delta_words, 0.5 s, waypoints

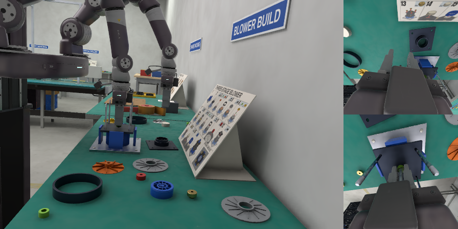R -183 229 982, 0 100 0, 10 0 -99, 19. L -10 164 1133, 1 100 0, -8 0 -100, 40. Base. Camera 326, 2 18 98, 100 -9 0

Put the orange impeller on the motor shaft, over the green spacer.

R up 8 tipaway 0 open 13 L right 0 B500500500
